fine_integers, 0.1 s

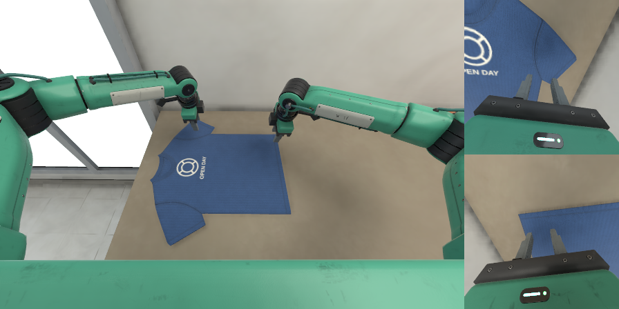R 632 -169 889, 20 4 -98, -98 0 -20, 37. L 693 144 894, 20 -3 -98, 98 -1 20, 40. Base. Head 0 52. Camera 132 0 1408, 61 0 -79, 0 -100 0
63196,-16852,88922,-20986,20967,-1708,3722,69258,14376,89356,21184,20878,1858,4034,0,0,0,-11,9065

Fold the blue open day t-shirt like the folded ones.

65406,-17340,87222,-21504,21629,-1272,3722,72679,15709,87757,21665,21504,1330,4034,-11,7,1,-10,9066
